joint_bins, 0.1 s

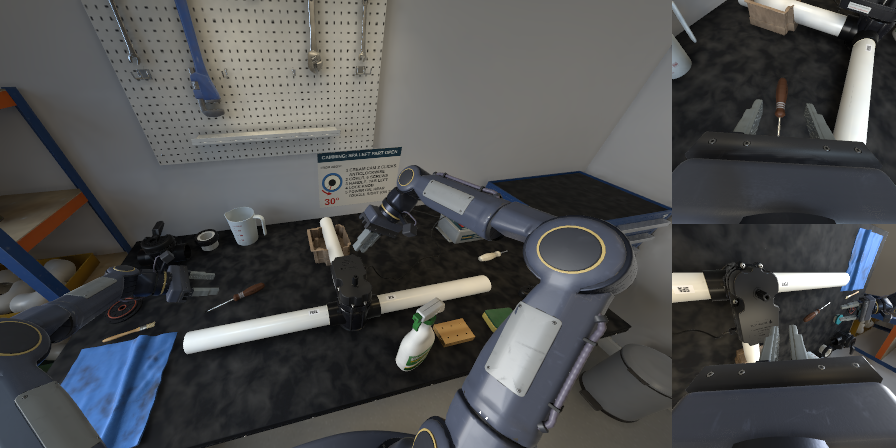R joints 28 27 36 78 -2 76 -2, 511 -195 297, 4 55 -84, -11 83 54, 14. L joints 32 53 15 64 27 64 72, 624 262 129, 27 -77 -57, -94 -33 0, 60. Torso joints 575. Base. Camera 59 -19 743, 77 -18 -61, -23 -97 0

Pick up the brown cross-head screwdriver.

131 123 126 134 139 126 146 33 128 128 128 129 128 127 127 140 128 128 128 128
